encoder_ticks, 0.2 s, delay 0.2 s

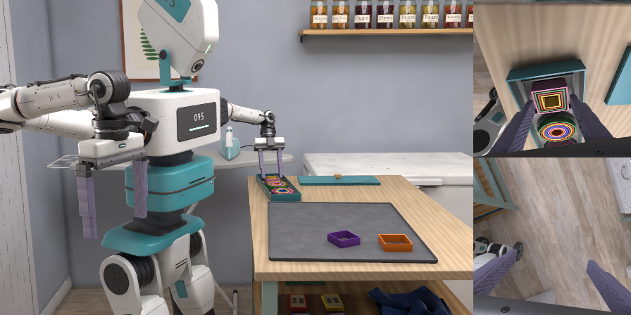R joints 36 108 -23 104 108 -100 7, 308 -522 1096, 0 0 -100, 0 -100 0, 128. L joints 94 129 -107 67 -63 88 -117, 61 668 895, 28 -36 -89, 79 61 0, 64. Torso joints 391. Base. Camera 975 -1213 1418, -49 85 -21, 87 50 -1
2456,3278,1786,3234,3276,914,2125,128,3121,3518,831,2813,1335,3051,711,64,391,0,0,2048

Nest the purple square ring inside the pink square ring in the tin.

2455,3278,1788,3233,3276,913,2125,128,3069,3543,919,2904,1342,3077,780,64,391,0,0,2048
